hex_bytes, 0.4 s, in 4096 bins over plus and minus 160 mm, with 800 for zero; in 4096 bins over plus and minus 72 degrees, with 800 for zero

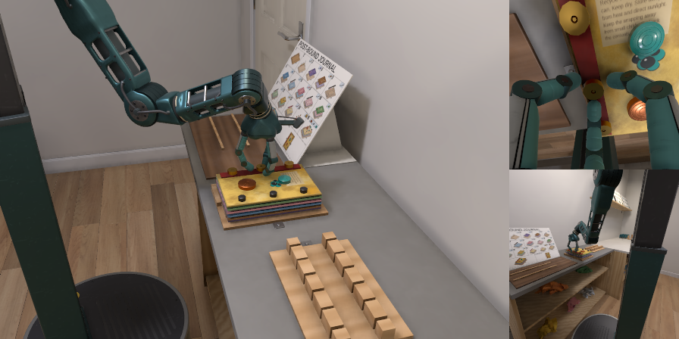R 14 558 1007, -1 100 0, -47 0 -88, 35, tips 0 -26 153, 22 13 153, -21 12 151. Base. Camera 630, 0 49 87, 100 0 0

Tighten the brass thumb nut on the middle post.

8197E97D080E8107FAE1880087780679A7C28018697C3803800800800
